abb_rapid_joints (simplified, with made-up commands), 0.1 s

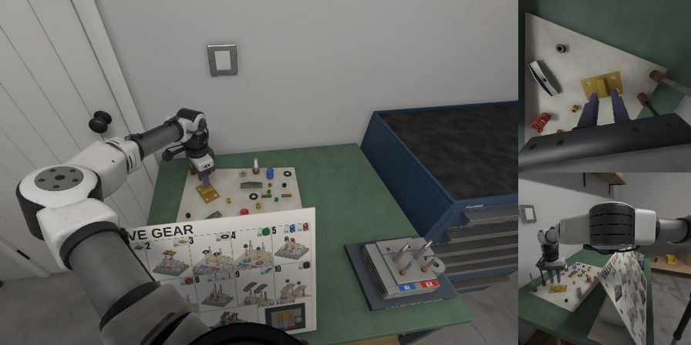R joints -46 97 107 78 -100 -75 -147, 835 93 67, 1 0 -100, 89 46 1, 23. Torso joints 682. Base. Camera 251 -11 657, 71 -10 -70, -13 -99 0
MoveAbsJ [-46.2,96.9,106.6,78.2,-100.2,-75.1,-146.8], v10, fine, tool0;
g_MoveTo 23.0;
Set_torso [682.4];
Set_base [0.0,0.0,0.0];

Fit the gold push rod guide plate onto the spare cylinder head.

MoveAbsJ [-46.5,95.0,108.4,79.0,-98.5,-72.8,-148.1], v200, fine, tool0;
Set_base [0.0,-0.1,0.0];
